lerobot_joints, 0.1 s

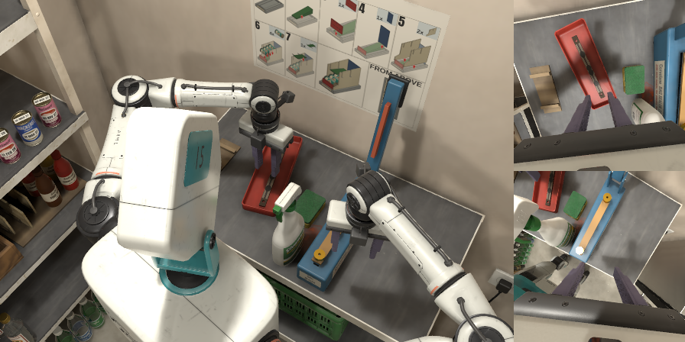R joints 114 42 -92 116 108 -89 45, 394 -134 216, 10 7 -99, 49 -87 -1, 70. L joints 100 42 -95 95 98 -91 63, 485 202 130, 0 0 -100, 16 -99 0, 40. Torso joints 397. Camera -146 -395 1253, 43 43 -79, 67 -74 -4
{"right_j1.pos": 114.4, "right_j2.pos": 42.1, "right_j3.pos": -92.2, "right_j4.pos": 116.5, "right_j5.pos": 107.8, "right_j6.pos": -89.3, "right_j7.pos": 45.4, "right_grip.pos": 55, "left_j1.pos": 99.9, "left_j2.pos": 41.6, "left_j3.pos": -95.1, "left_j4.pos": 95.4, "left_j5.pos": 97.8, "left_j6.pos": -90.8, "left_j7.pos": 62.5, "left_grip.pos": 31, "t1.pos": 396.7}

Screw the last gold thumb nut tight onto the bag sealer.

{"right_j1.pos": 115.0, "right_j2.pos": 43.1, "right_j3.pos": -91.8, "right_j4.pos": 115.3, "right_j5.pos": 109.1, "right_j6.pos": -91.3, "right_j7.pos": 43.6, "right_grip.pos": 55, "left_j1.pos": 100.0, "left_j2.pos": 41.6, "left_j3.pos": -95.2, "left_j4.pos": 95.4, "left_j5.pos": 97.8, "left_j6.pos": -90.8, "left_j7.pos": 62.6, "left_grip.pos": 31, "t1.pos": 396.7}
